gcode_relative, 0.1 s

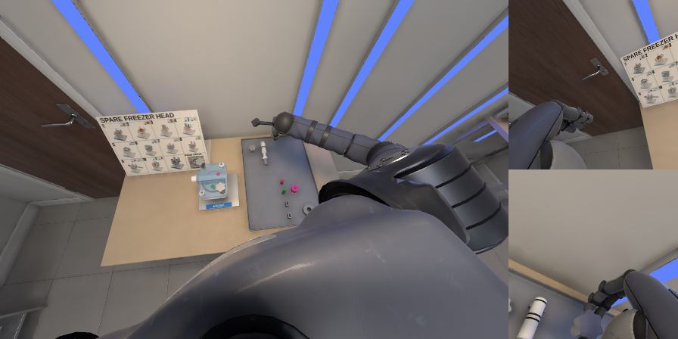R 510 -366 158, 1 -1 -100, 83 -56 1, 26, tips 15 26 124, 23 67 125, 6 67 125, -10 42 56, -22 41 51. L 415 448 536, 0 0 -100, -100 0 0, 96, tips 15 12 123, 21 -106 124, 4 -106 125, -13 -107 122, -28 -104 102. Base. Head -29 62. Camera 106 -31 791, 41 -22 -89, -48 -88 0

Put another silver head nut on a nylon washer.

T1 G91 G1 X-2.0 Y22.4 Z8.2 A0.3 B-0.3 C2.8 S11.4
